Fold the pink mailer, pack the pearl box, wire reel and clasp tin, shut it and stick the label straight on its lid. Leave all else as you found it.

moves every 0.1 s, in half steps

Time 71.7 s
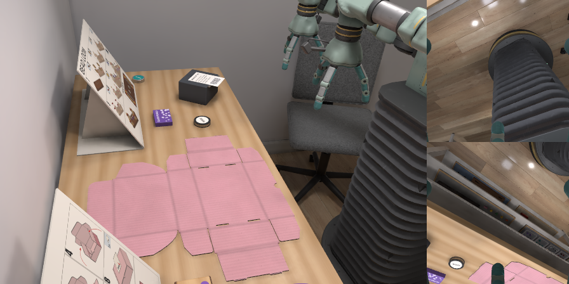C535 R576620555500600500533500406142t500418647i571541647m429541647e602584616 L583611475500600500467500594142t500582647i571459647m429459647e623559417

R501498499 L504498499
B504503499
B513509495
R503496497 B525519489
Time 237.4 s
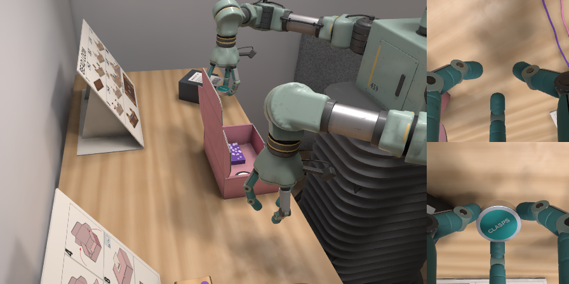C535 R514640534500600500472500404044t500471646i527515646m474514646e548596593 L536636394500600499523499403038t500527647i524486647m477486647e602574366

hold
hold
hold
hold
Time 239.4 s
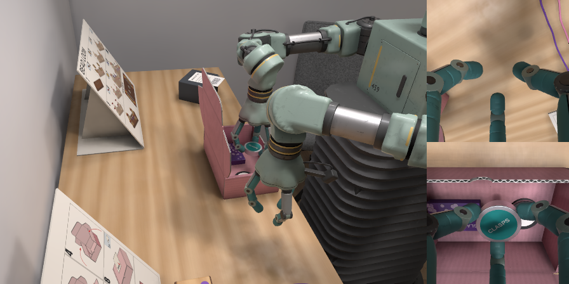C535 R533648462500600500473500404044t500471646i527515646m474514646e536602530 L537636393500600500523500403038t500527647i524486647m477486647e602574365

R501570504
R503564503t500511496m513494496
R501548501
R501536501
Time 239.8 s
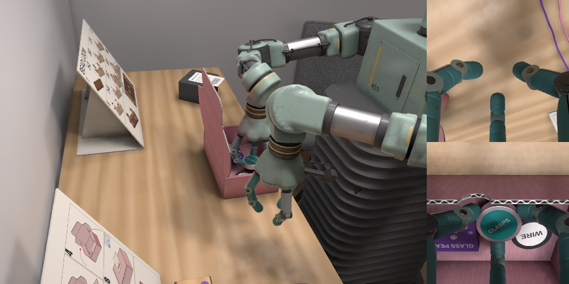C535 R533658462500600500473500404044t500471646i527515646m474515646e537611531 L537636393500600500523500403038t500527647i524486647m477486647e602574365

R500526503
R500522503t500508498i490494497m510495497
R501514504t500503499i497498499m503498499e504520496
R503506503t500499500i501500500m499500500
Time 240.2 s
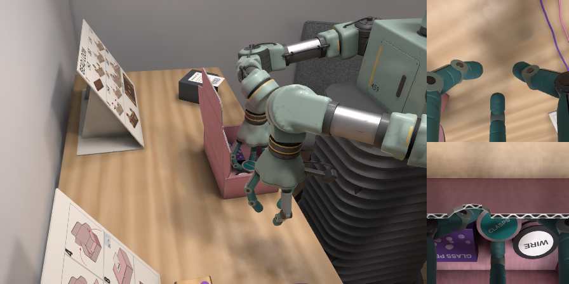C535 R533662462500600500473500404045t500470646i527516647m474515647e538614531 L537636393500600500523500403038t500527647i524486647m477486647e602574365

Rt500498500i502501500m498501500
Rt500497500i502501500m497502500
Rt500496500i503502500m497502500
Rt500495500i503502500m496503500
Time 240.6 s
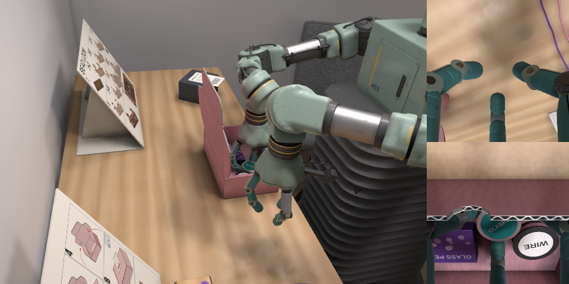C535 R533662462500600500473500404051t500467646i530517647m471516647e538615531 L537636393500600500523500403038t500527647i524486647m477486647e602574365

Rt500496500
hold
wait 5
R500498506
R501498507
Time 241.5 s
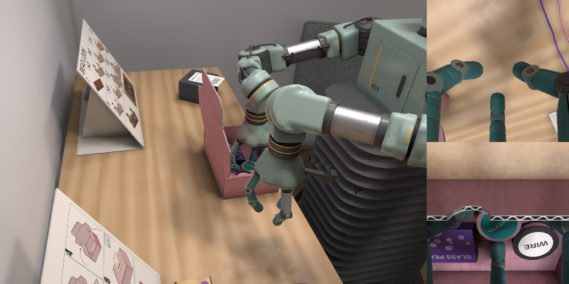C535 R533662462500600500473500404058t500463646i532519647m468519647e538615531 L537636393500600500523500403038t500527647i524486647m477486647e602574365

hold
hold
hold
R501478501
